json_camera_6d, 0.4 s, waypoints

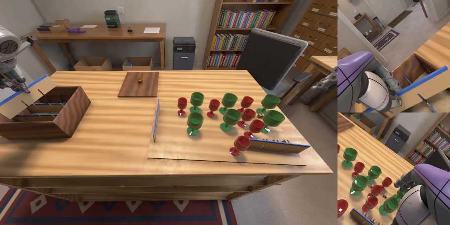R 340 -14 237, 0 67 74, 0 -74 67, 96, tips 15 -12 123, 21 106 124, 4 106 125, -13 107 122. L -544 -86 461, -7 66 75, 98 17 -6, 0, tips 15 -39 124, 25 -52 126, 7 -53 126, -10 -38 61. Base. Head 0 48. Camera 457, 0 -67 -74
{"right": {"position": [0.340, -0.014, 0.237], "rotation": [-1.000, -0.001, 0.000, 0.000, -0.742, 0.670], "gripper": 0.096, "thumb": [0.015, -0.012, 0.123], "index": [0.021, 0.106, 0.124], "middle": [0.004, 0.106, 0.125], "ring": [-0.013, 0.107, 0.122]}, "left": {"position": [-0.544, -0.086, 0.461], "rotation": [0.161, -0.735, 0.659, 0.985, 0.166, -0.056], "gripper": 0.000, "thumb": [0.015, -0.039, 0.124], "index": [0.025, -0.052, 0.126], "middle": [0.007, -0.053, 0.126], "ring": [-0.010, -0.038, 0.061]}, "base": [0.000, 0.000, 0.000], "head": [0.000, 0.837]}

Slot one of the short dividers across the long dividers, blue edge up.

{"right": {"position": [0.340, -0.014, 0.237], "rotation": [-1.000, -0.001, 0.000, 0.000, -0.742, 0.670], "gripper": 0.096, "thumb": [0.015, -0.012, 0.123], "index": [0.021, 0.106, 0.124], "middle": [0.004, 0.106, 0.125], "ring": [-0.013, 0.107, 0.122]}, "left": {"position": [-0.544, -0.068, 0.480], "rotation": [0.079, -0.743, 0.664, 0.994, 0.108, 0.003], "gripper": 0.000, "thumb": [0.016, -0.048, 0.122], "index": [0.023, -0.046, 0.124], "middle": [0.006, -0.049, 0.123], "ring": [-0.010, -0.038, 0.061]}, "base": [0.000, 0.000, 0.000], "head": [0.000, 0.836]}
